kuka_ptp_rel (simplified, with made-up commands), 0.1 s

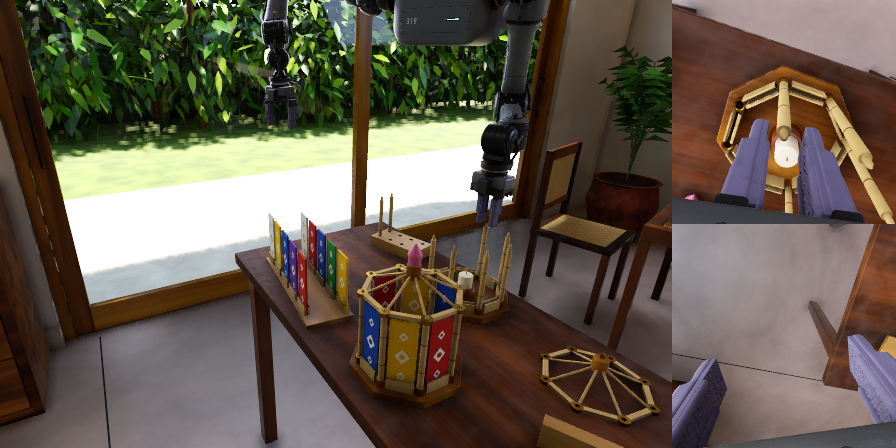R joints -42 114 1 122 -44 -5 129, 310 -435 368, 0 0 -100, 0 100 0, 94. L joints -16 -5 18 106 -24 -89 -10, 319 313 197, 0 0 -100, 26 97 0, 25. Torso joints 716. Base. Camera 1378 626 600, -74 -56 -38, -61 79 1

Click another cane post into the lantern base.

R: PTP_REL {A1 -0.21, A2 0.04, A3 0.04, A4 -0.07, A5 0.15, A6 -0.05, A7 -0.03}
L: PTP_REL {A1 -0.12, A2 0.07, A3 -0.47, A4 -0.11, A5 2.08, A6 0.19, A7 -1.61}
SET_torso({t1 3.1})
